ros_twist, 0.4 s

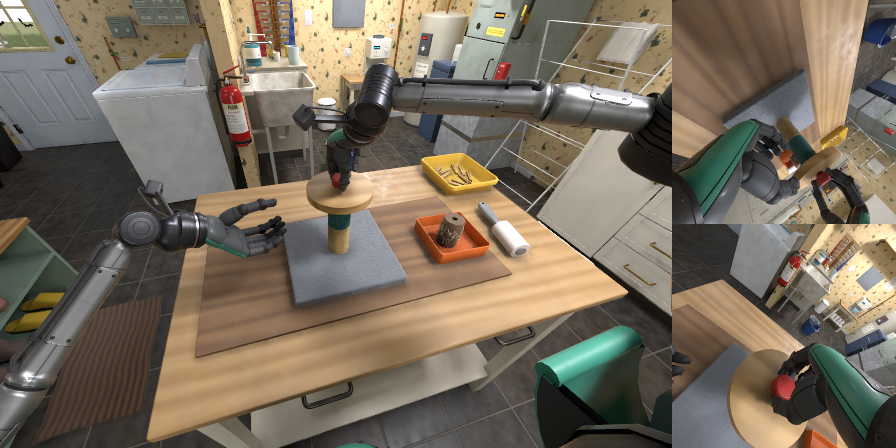R 545 -192 252, 0 1 -100, 100 -2 0, 30, tips 14 26 124, 21 70 126, 3 72 125, -13 64 121, -28 66 109. L 515 -41 221, 19 -97 13, -18 9 98, 42, tips 15 -18 124, 21 -75 125, 4 -75 125, -13 -76 122, -27 -77 109. Base. Head -19 40. Camera 96 -28 554, 70 -25 -67, -32 -95 1

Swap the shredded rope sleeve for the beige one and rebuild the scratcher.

right_twist: {linear: {x: 0.007, y: -0.001, z: 0.000}, angular: {x: -0.02, y: -0.01, z: -2.06}}
right_gripper: {position: 0.016}
right_thumb: {thumb_x: 0.002, thumb_y: -0.003, thumb_z: 0.000}
right_index: {index_x: 0.000, index_y: 0.000, index_z: 0.000}
right_middle: {middle_x: 0.000, middle_y: 0.000, middle_z: 0.000}
right_ring: {ring_x: 0.000, ring_y: 0.000, ring_z: 0.000}
right_little: {little_x: 0.000, little_y: 0.000, little_z: 0.000}
left_twist: {linear: {x: 0.000, y: 0.000, z: 0.000}, angular: {x: 0.00, y: 0.00, z: 0.00}}
left_gripper: {position: 0.042}
left_thumb: {thumb_x: 0.000, thumb_y: 0.000, thumb_z: 0.000}
left_index: {index_x: 0.000, index_y: 0.000, index_z: 0.000}
left_middle: {middle_x: 0.000, middle_y: 0.000, middle_z: 0.000}
left_ring: {ring_x: 0.000, ring_y: 0.000, ring_z: 0.000}
left_little: {little_x: 0.000, little_y: 0.000, little_z: 0.000}
cmd_vel: {linear: {x: 0.000, y: 0.000}, angular: {z: 0.000}}
head: {pan: 0.00, tilt: 0.00}
